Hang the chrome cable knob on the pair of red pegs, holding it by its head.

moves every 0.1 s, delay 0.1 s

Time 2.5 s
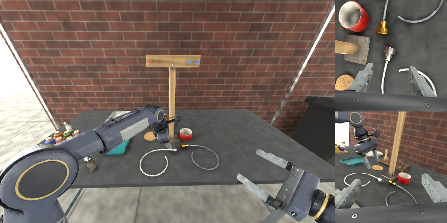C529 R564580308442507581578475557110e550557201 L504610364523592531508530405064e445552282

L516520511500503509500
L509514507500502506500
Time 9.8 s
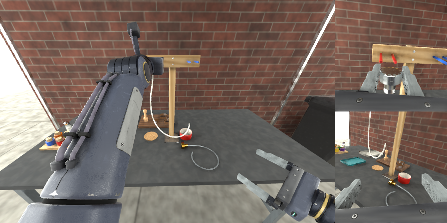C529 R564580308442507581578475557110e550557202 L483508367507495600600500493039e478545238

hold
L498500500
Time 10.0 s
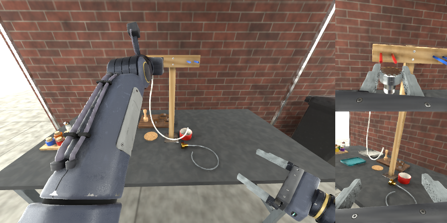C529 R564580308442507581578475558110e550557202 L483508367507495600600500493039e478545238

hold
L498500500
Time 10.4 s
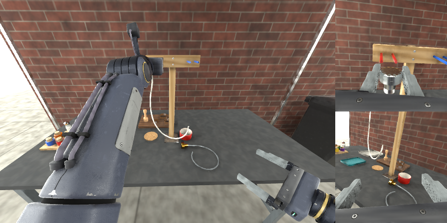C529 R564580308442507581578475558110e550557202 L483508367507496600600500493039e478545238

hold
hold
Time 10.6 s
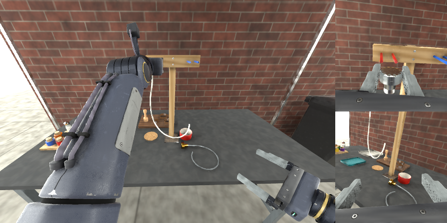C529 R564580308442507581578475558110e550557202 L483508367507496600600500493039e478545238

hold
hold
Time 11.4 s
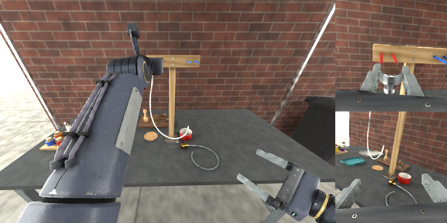C529 R564580308442507581578475557110e550557202 L483508367507496600600500493039e478545239

L499488517501500499500e510506526
L500488521e508507531
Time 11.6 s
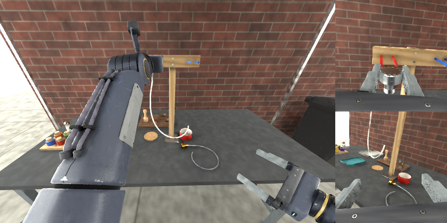C529 R565580308442507581578475557110e550557202 L483505371507496600600500493039e480546245

L499489523e503506533
L499493523
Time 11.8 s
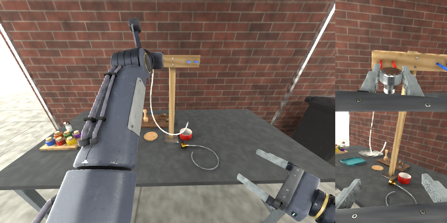C529 R564580308442507581578475557110e550557202 L483503374507495600600500493039e480547249

L498498521
L499500521
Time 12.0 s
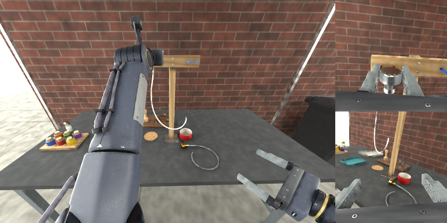C529 R565580308442507581578475557110e550557201 L483502380507495600600500493039e480548258

L498501520
L498502514
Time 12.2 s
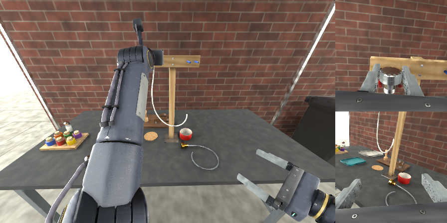C529 R564580308442507581578475557110e550557202 L483502384507495600600500493039e480549261

L499503509
L500504505
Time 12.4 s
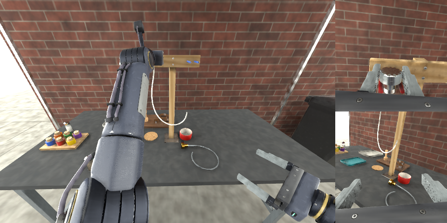C529 R564580308442507581578475557110e550557201 L482503387507495600600500493039e479550264

L499504502
L499502500
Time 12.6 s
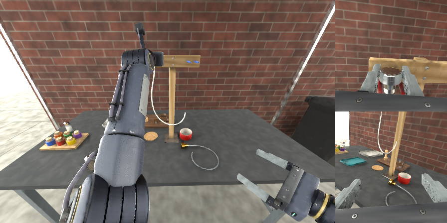C529 R564580308442507581578475557110e550557201 L483504389507495600600500493039e479550266

L499501499
hold
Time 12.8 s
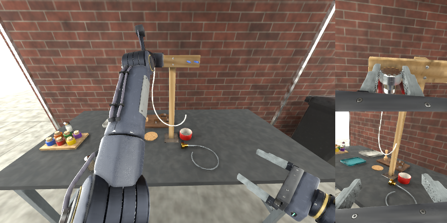C529 R564580308442507581578475558110e550557201 L483504389507494600600500493039e479550265

hold
hold
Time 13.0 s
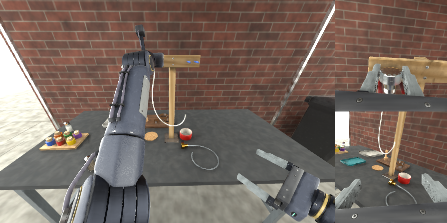C529 R564580308442507581578475558110e550557202 L483504389507494600600500493039e479550265

hold
hold
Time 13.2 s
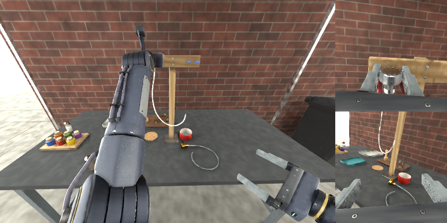C529 R564580308442507581578475558110e550557202 L483504389507494600600500493039e479550265

hold
hold
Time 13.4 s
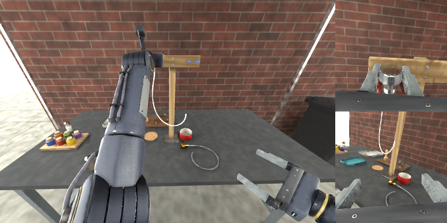C529 R564580308442507581578475558110e550557202 L483504389507494600600500493039e479550265

hold
L499499499500500500500
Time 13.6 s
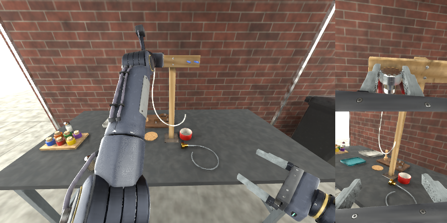C529 R564580308442507581578475558110e550557202 L483504389507494600600500493039e479550265

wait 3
L499499499500500500519
hold
hold
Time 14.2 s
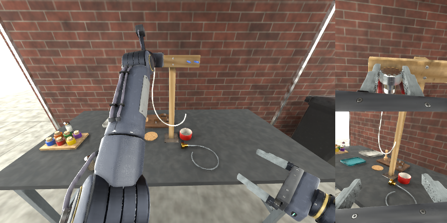C529 R564580308442507581578475558110e550557201 L483504389507494600600500493039e479550265

hold
hold
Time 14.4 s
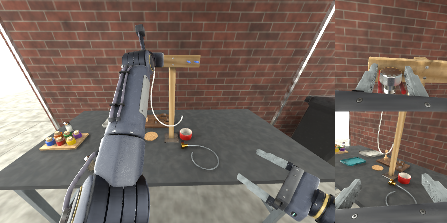C529 R564580308442507581578475558110e550557201 L483504389507494600600500493058e479550265

hold
L499500498500500500504
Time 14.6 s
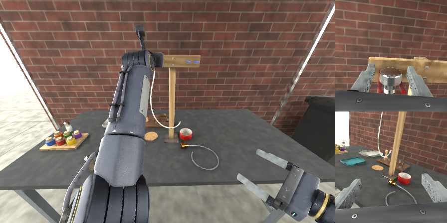C529 R564580308442507581578475558110e550557201 L483504389507494600600500493058e479550265

L498499491
L497498483500500500507
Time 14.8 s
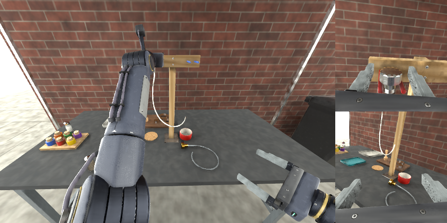C529 R564580308442507581578475558110e550557201 L483504389507494600600500493062e479550265

L497495473
L497494466500500500503
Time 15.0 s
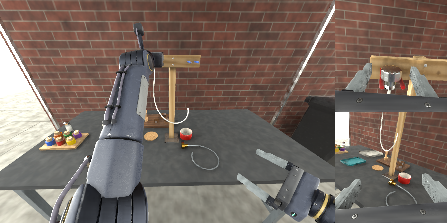C529 R564580308442507581578475558110e550557201 L482504384507494600600500493069e480549261

L496495459e504493459
L496498459e508497460
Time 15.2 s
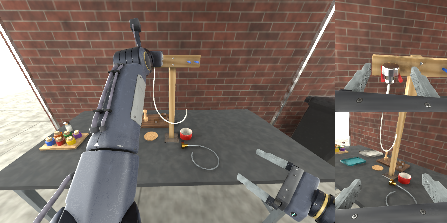C529 R564580308442507581578475558110e550557202 L482503377507494600600500493072e480547254

L497499473e512503478
Le517509499
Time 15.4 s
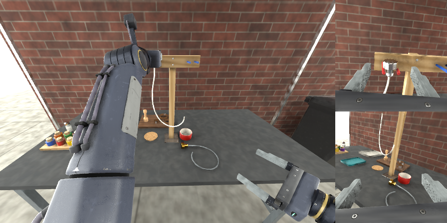C529 R564580308442507581578475558110e550557202 L481502369507494600600500493072e481546245

L499500500e520512510
Le521512513
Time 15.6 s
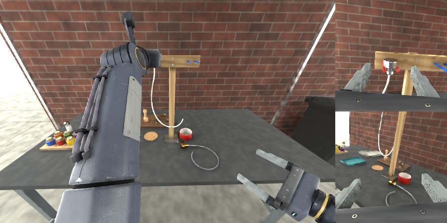C529 R564580308442507581578475558110e550557202 L481502368507494600600500493072e484548244

Le520513514
L499500500e519514516
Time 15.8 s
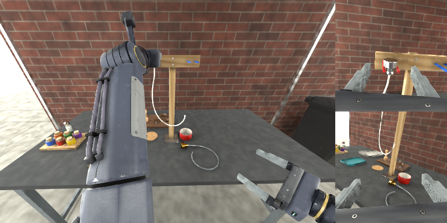C529 R564580308442507581578475557110e550557202 L481502368507495600600500493072e489550247

Le518515518
L498499498500500500503e516514515
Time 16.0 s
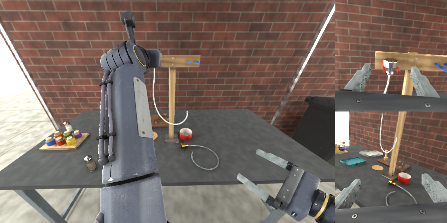C529 R564580308442507581578475557110e550557202 L481502368507495600600500493072e493553250

L497499484e513509499
L497499471e510503481
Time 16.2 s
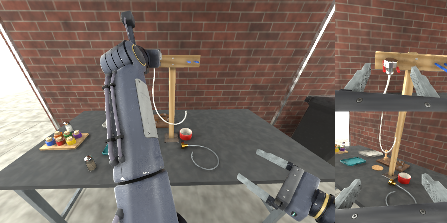C529 R564580308442507581578475557110e550557201 L481502367507495600600500493072e496556253

L497498471e509503481
L497499481e509505492
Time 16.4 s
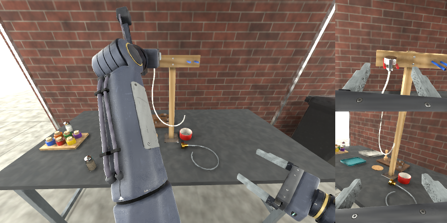C529 R564580308442507581578475558110e550557202 L481502360508494600600500492075e498557250

L498500491e505504499
hold
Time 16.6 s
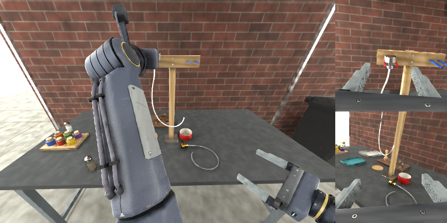C529 R564580308442507581578475558110e550557202 L480502357507494600600500493075e501559247

hold
hold
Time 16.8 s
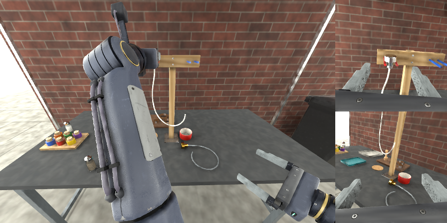C529 R564580308442507581578475558110e550557202 L480502357507495600600500493075e501559247

hold
hold
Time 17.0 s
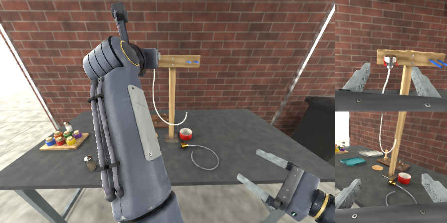C529 R564580308442507581578475558110e550557202 L480502357507495600600500493075e501559247

hold
hold
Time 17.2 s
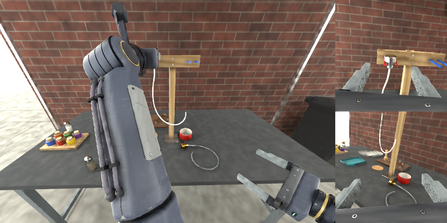C529 R564580308442507581578475557110e550557202 L480502357507495600600500493075e501559247

hold
hold
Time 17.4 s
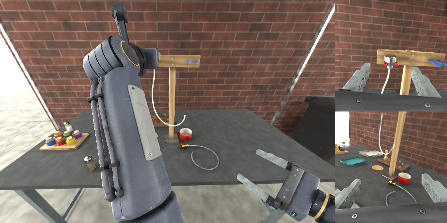C529 R564580308442507581578475557110e550557202 L480502357507495600600500493075e501559247

hold
hold
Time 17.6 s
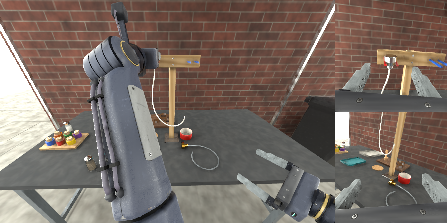C529 R564580308442507581578475558110e550557202 L480502357507495600600500493075e500559247

hold
hold
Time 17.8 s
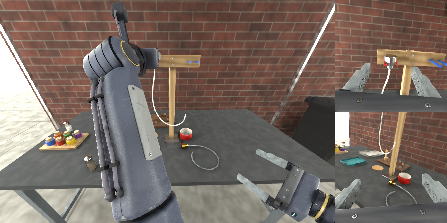C529 R564580308442507581578475558110e550557202 L480502357507495600600500493075e500559247

hold
hold
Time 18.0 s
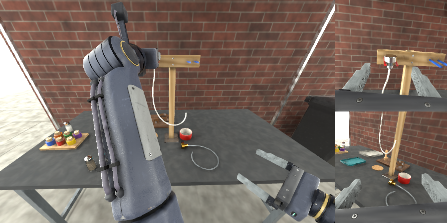C529 R564580308442507581578475558110e550557202 L480502357507495600600500493075e500559247

hold
hold
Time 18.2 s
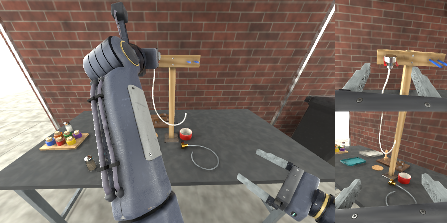C529 R564580308442507581578475558110e550557202 L480502357507495600600500493075e501559247

hold
hold
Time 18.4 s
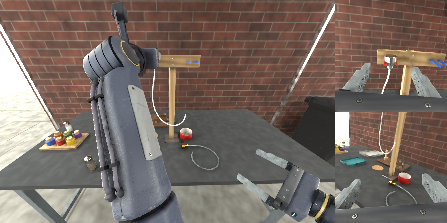C529 R564580308442507581578475558110e550557202 L480502357507495600600500493075e501559247

hold
hold
hold
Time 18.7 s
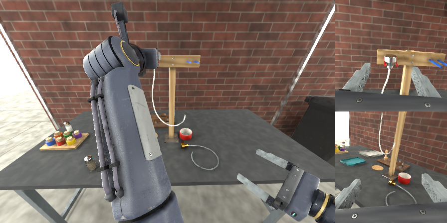C529 R564580308442507581578475558110e550557202 L480502357507495600600500493075e501559247

hold
hold
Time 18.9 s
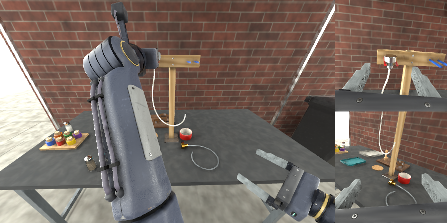C529 R564580308442507581578475558110e550557202 L480502357507495600600500493075e501559247

done
